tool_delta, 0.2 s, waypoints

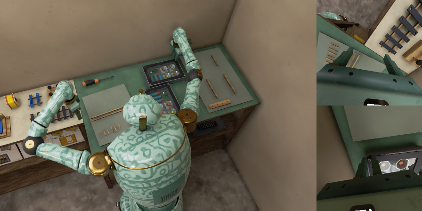R 183 1283 1196, 0 100 -1, 43 -1 -90, 15. L -403 1222 713, 0 100 0, -67 0 74, 90. Base. Camera 2138, 4 85 53, 100 -5 0

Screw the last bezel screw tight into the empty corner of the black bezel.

R500500501500500451492 L500500500 B500500500
